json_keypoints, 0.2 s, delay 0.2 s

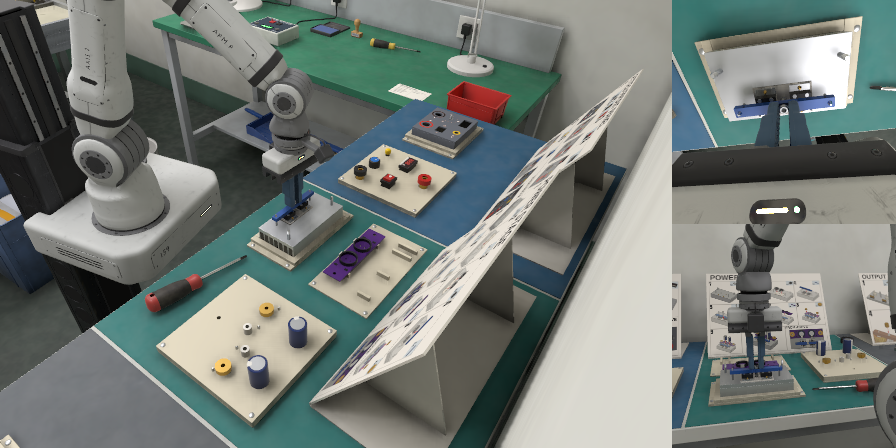R 426 78 77, -1 0 -100, -28 -96 0, 10. Camera 790 -610 671, -28 71 -65, 92 39 3
{"arm": {"points": [427.1, 78.1, 196.7, 430.7, 92.2, 76.7, 422.2, 63.5, 76.8]}}

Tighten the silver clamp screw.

{"arm": {"points": [425.9, 78.2, 195.6, 438.3, 82.5, 75.5, 412.8, 73.9, 75.6]}}
